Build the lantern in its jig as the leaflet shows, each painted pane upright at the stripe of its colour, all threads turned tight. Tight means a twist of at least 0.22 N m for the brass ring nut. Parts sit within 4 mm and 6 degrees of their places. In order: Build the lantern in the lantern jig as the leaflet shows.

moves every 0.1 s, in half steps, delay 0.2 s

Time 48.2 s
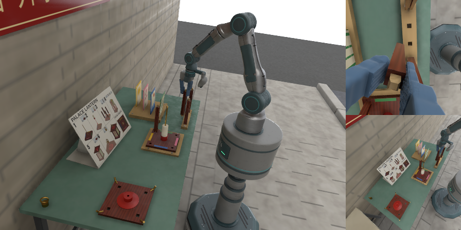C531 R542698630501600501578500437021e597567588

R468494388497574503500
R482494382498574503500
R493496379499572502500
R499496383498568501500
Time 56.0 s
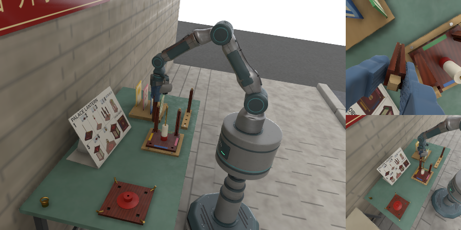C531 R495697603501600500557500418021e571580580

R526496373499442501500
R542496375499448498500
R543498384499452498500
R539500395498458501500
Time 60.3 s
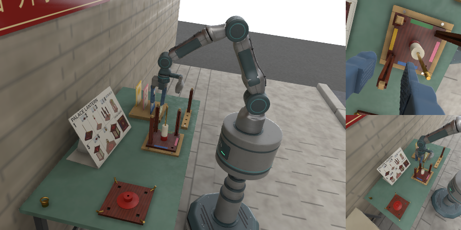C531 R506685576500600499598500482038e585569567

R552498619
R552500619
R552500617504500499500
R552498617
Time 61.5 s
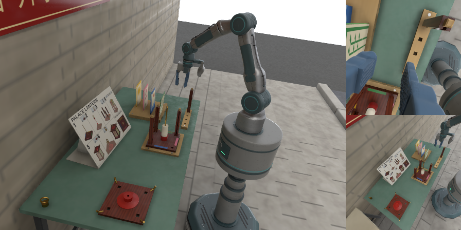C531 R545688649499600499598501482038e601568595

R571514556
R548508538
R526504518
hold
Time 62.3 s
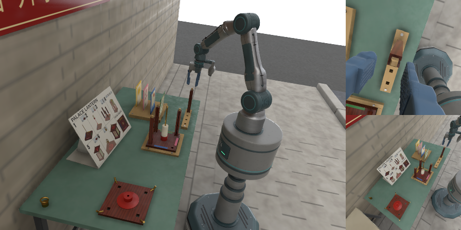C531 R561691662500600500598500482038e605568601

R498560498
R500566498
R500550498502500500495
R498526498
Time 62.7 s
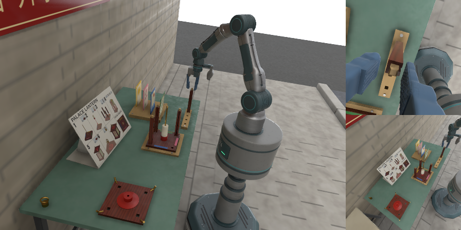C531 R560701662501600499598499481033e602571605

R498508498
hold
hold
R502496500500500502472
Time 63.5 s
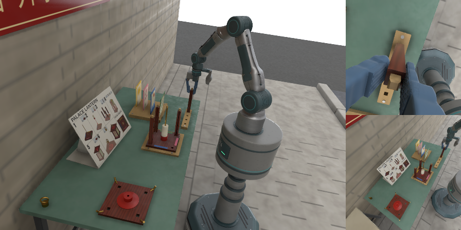C531 R559707662501600500598499481021e599574608

hold
R502478498
R503458493500504500500
R498454468500522500500
R492464438500544502500
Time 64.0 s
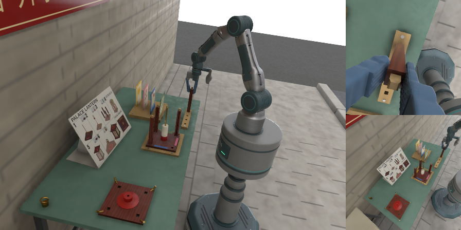C531 R559703662501600500598499480021e600572606

R488480416498562501500
R489490408498568501500
R488496407498570501500
R488496406498570501500
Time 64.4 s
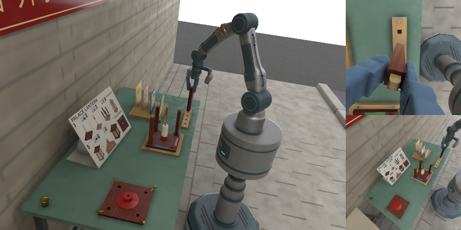C531 R557698648501600500585499448021e602568598

R487496406497572503500
R488496406497572503500
R488496407499570502500
R488496406497570501500
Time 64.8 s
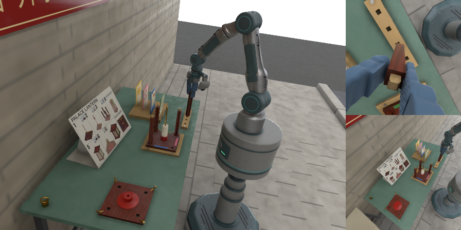C531 R554698626500600501542501409021e605564585

R487496406497572501500
R488496407498572502500
R487496406498570502500
R487496407498570502500
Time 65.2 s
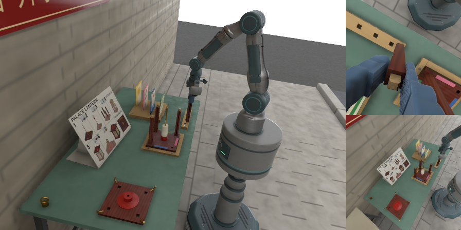C531 R551697607500600501490501400021e606561577

R483496408497572503500
R477496410497572503500
R471498413498570501500
R465498414498570501500
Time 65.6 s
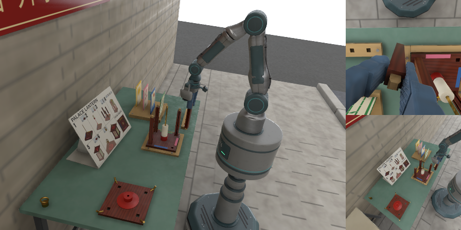C531 R547697590500600501447501415021e607561571

R459498415497572503500
R455498419496572502500
R451498423497570501500
R445498426497570501500
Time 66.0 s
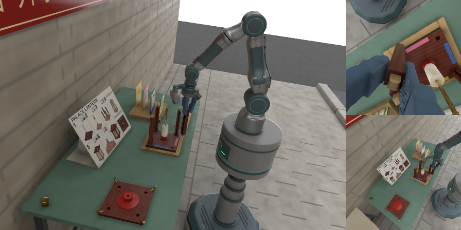C531 R539697572500600502411501453021e604561566

R444498427498568501500
R450500433498562502500
R467510455498544502500
R484518477498524500500
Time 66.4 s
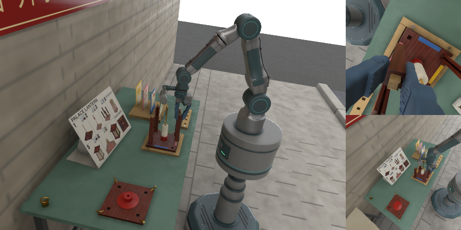C531 R527697555501600501400501508021e593565560

R495512493
hold
R502498500500500502500
hold
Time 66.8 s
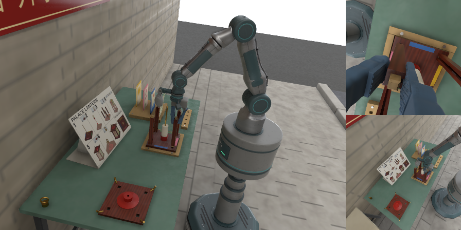C531 R524700552501600501402501518021e590567558

hold
hold
hold
R502498502
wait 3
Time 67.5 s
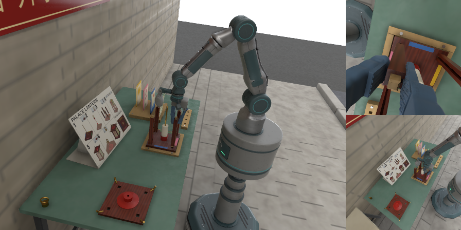C531 R524700552500600501402500518021e590567558

R502500500
R502504500498500500500
R502508500
R502508500498500500500
R502508500
R502508500
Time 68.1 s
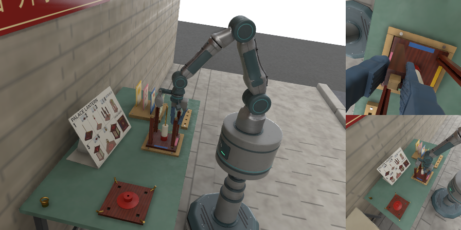C531 R524702552500600500402500518021e588567559

R502510500
R502508500
R502506500
R502502500
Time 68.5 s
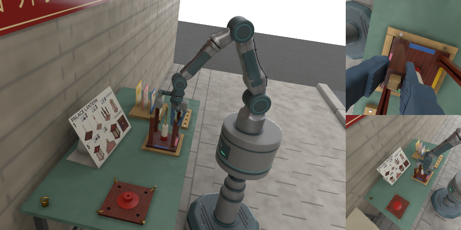C531 R524704552500600500402500518021e587568558

hold
hold
R500498500500500500513
R498498500
R498498502
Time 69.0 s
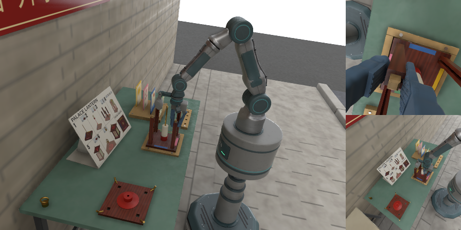C531 R524705552500600500402500518021e586568558

R500498502
hold
hold
hold
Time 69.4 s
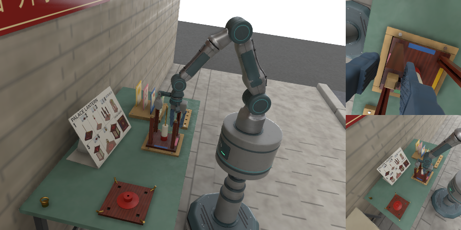C531 R524705552500600500402500518034e586569558

hold
R502480500
R502456500
R502428500
R504410499
R502400500
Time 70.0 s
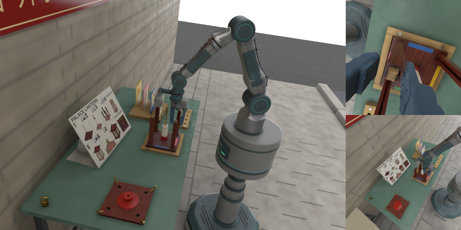C531 R524699552500600500402500518034e589567559

R502402500
R502422500
R502446500
R502474500
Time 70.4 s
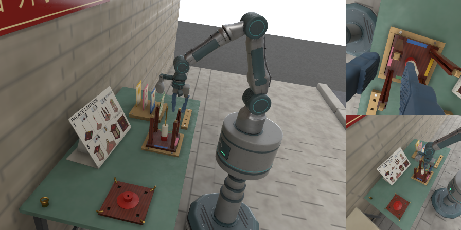C531 R524678552500600500402500518034e603561560

R502490500
hold
hold
B500499500
B500492500
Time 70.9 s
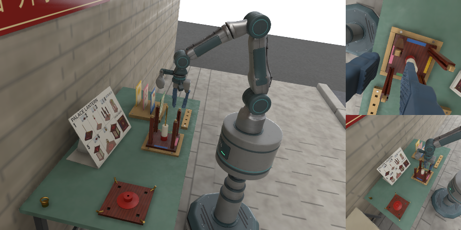C531 R524675552500600500402500518034e605561560

B501479500
B502465500
B502453500
B503444500
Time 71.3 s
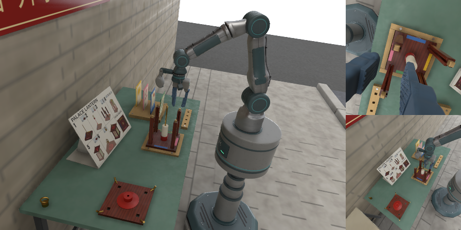C531 R522675559500600500402500518034e603561568

B503440500
B503440500
B502444500
B502452500
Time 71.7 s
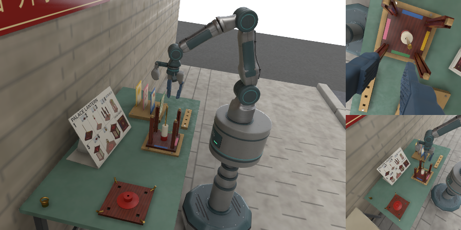C531 R514675584500600500402500518034e596561591

B502464500
B501479500
hold
hold
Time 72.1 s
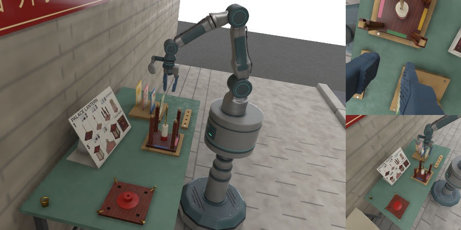C531 R510675599501600499402501518034e591561607

hold
hold
R497502515500486500500
R492506524500468500500
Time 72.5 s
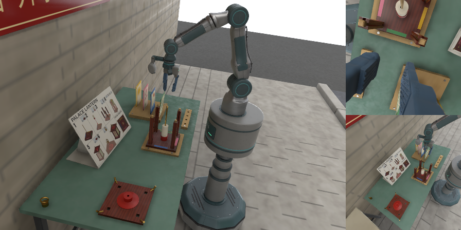C531 R510675599500600500402500518034e591561607

R487510538500450500500
R484514549500438502497
R480516557500432502500
R479516559502430500500
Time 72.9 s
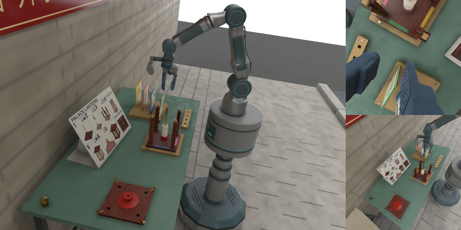C531 R507677606500600499401500485031e588562609

R479516558502430501500
R480518557502428501500
R481518559502428501500
R479516558502428501496
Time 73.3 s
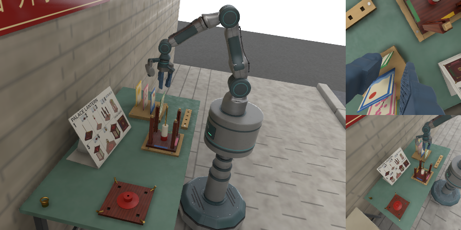C531 R503681617501600499418500443031e583564611

R480516557501430501500
R479516557501430502500
R480516556501428502500
R479516557503428501500
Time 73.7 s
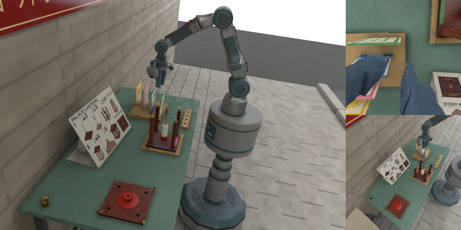C531 R497685631500600499464500407027e575567617

R480516556502428500500
R481516556502430500497
R480516555502430502500
R481516556502428502496
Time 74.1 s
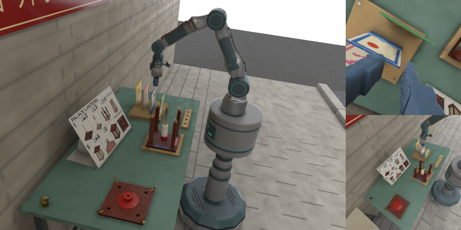C531 R492689644501600499517499401027e569571623

R480516557502428501500
R480516557502430501500
R481516556502430501500
R479516556502428501500
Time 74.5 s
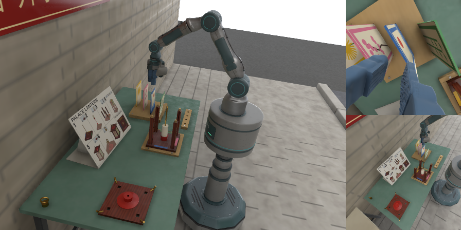C531 R488693656500600499564499423023e563576629

R481516556501430501497
R482514551503434501500
R487510540503448501500
R492508529501462502500
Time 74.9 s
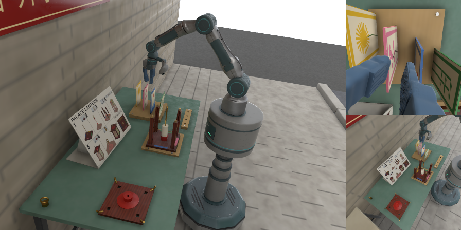C531 R483697667500600499591499459020e559581635

R496502516501480502500
hold
hold
hold
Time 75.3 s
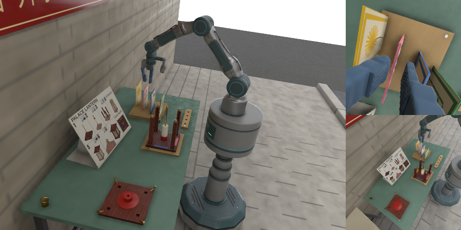C531 R481699672500600499598500482020e556585638

hold
hold
R494514501501500494497
R488532502500500490500
R490554502499500492495
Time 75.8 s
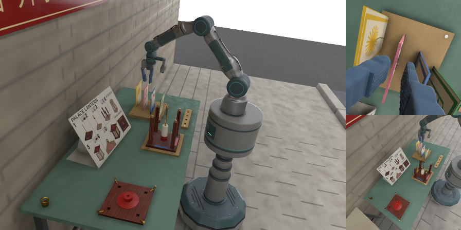C531 R481699672500600500598500482020e556584638

R498562500499500496493
R502548500
R500526498
R500508498
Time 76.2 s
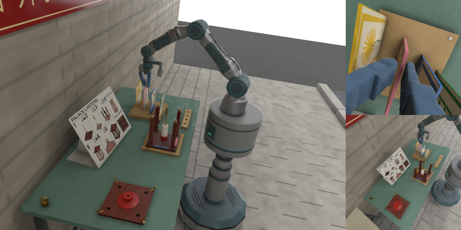C531 R479711673506600499598494482010e548593641

hold
hold
R504496499500500502490
hold
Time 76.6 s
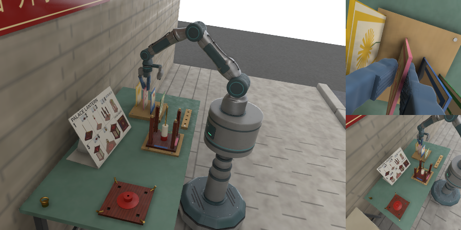C531 R479713673506600499598494482010e547594641

R502498498500500500500
R502498498
hold
hold
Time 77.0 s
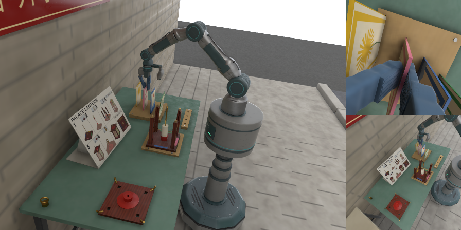C531 R479713673505600499598495482003e547594641

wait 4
R504496497
hold
hold
hold
R502474498
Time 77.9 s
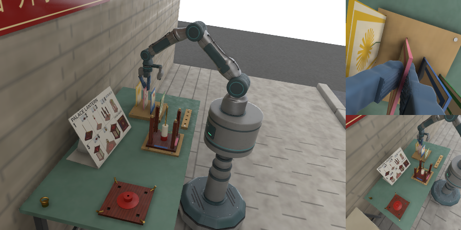C531 R479713673505600499598495482003e547594641

R501450496
R508420486
R517404470
R525388457
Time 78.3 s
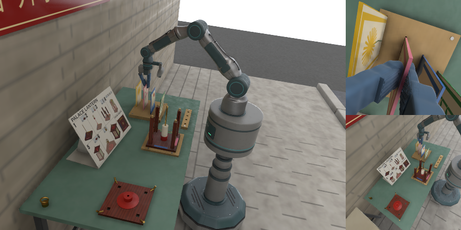C531 R479707672505600499598495482003e549592640

R529384450500500502500
R533384445
R534384443
R532382443
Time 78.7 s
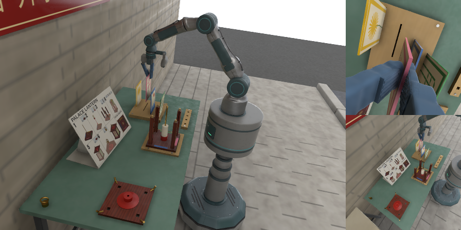C531 R484681662504600500598497482003e563576631

R532382443498500500500
R536386441
R540394432
R548412418500500500500
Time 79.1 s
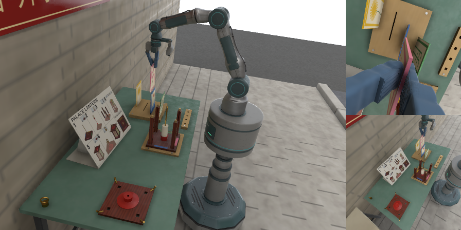C531 R491656650503600500598497482003e577567622

R553434403
R561460391498500500500
R565482386498500500500
R566496384498500500500
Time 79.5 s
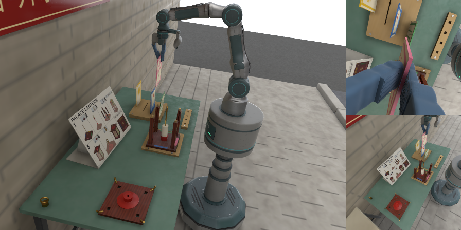C531 R500643634502600501598498482003e589562616

R566502384498500500500
R566512384
R564520386
R562530387496500501500
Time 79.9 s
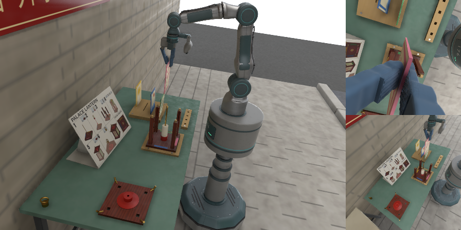C531 R515643607501600501598499482003e607558609

R563536391
R560540397498500500500
R552538409498500500500
R535536437
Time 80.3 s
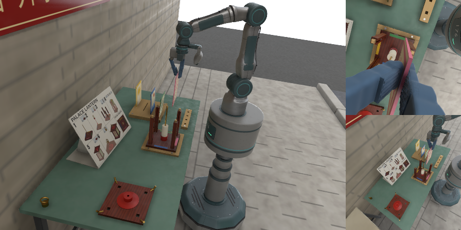C531 R528650584500600501598500482003e615557608

R518532468
R506520491
hold
hold
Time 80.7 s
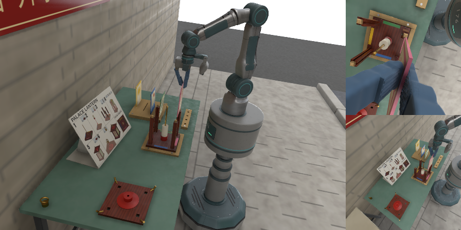C531 R533657575500600501598500482003e615557607

hold
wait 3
R502500502
hold
hold
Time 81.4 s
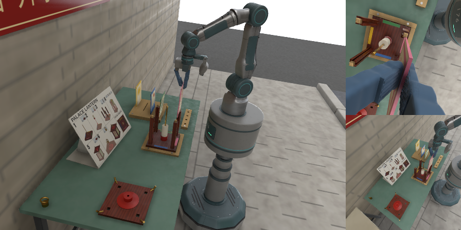C531 R533657575500600500598500482003e614557607

hold
R500498502
R498502500
R496506499
R496508499
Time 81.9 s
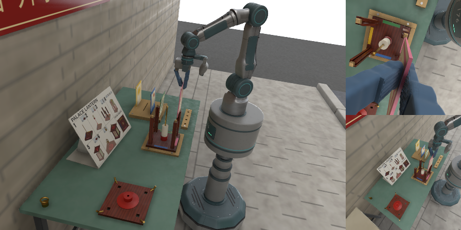C531 R532658575500600500598500482003e614557607

R498508498
R502508500
R504508501
R502508502
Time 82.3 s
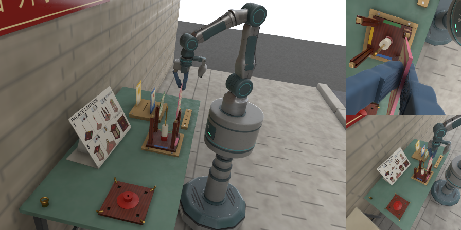C531 R531660575500600500598500482003e612557607

R502508502
R502508502
R502508502
R502508500
